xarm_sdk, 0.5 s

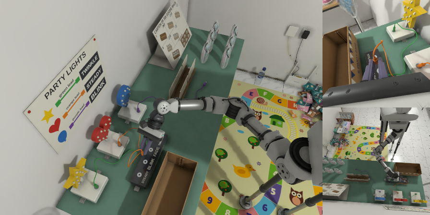R 833 31 146, 18 74 -65, 97 -24 0, 12. Base. Camera 630 452 1105, 16 -57 -80, -96 -28 0
arm.set_servo_cartesian([833.2, 31.3, 146.3, -179.9, -49.4, 76.2])
arm.set_gripper_position(90)
base.move(0.0, 0.0, 0.0)

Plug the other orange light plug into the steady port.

arm.set_servo_cartesian([818.3, 36.9, 95.0, -179.9, -50.4, 75.9])
arm.set_gripper_position(3)
base.move(0.0, -0.1, 0.0)
